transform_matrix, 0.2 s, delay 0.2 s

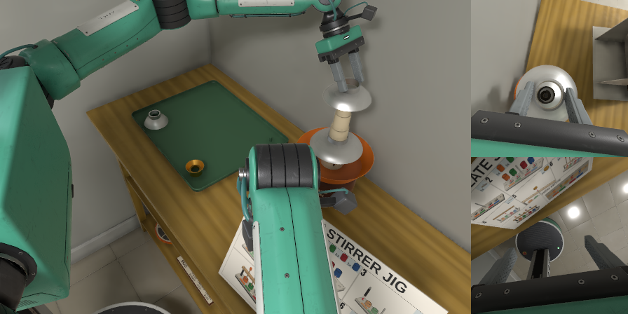R 460 -199 354, 0 0 -100, 0 -100 0, 110. L 811 187 376, 21 -50 -84, -93 -36 -2, 50. Camera 332 -462 878, 19 68 -71, 96 -29 -2
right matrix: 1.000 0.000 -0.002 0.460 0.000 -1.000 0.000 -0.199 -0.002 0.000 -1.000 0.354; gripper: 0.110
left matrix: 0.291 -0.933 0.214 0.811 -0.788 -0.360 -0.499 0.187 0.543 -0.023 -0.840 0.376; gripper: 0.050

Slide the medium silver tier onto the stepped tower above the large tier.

right matrix: 1.000 -0.001 -0.002 0.460 -0.001 -1.000 0.001 -0.199 -0.002 -0.001 -1.000 0.354
left matrix: 0.290 -0.933 0.213 0.813 -0.788 -0.360 -0.500 0.187 0.543 -0.023 -0.839 0.341; gripper: 0.040
